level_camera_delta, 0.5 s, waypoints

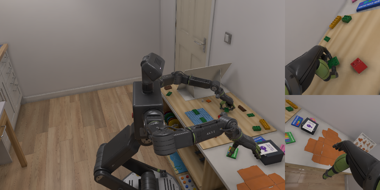R 432 850 819, 0 100 0, 100 0 3, 96, tips 15 -12 123, 21 106 124, 4 106 125, -13 107 122, -28 104 102. L 589 1087 1495, -1 100 0, -97 -1 24, 15, tips 17 -25 106, 17 -68 107, 7 -44 64, -9 -41 57, -21 -41 52. Base. Camera 1118, -2 52 85, 100 5 0

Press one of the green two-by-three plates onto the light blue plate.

R499500500 L369468491500558500485t500495498i501506498m500499499r499499499l500500500
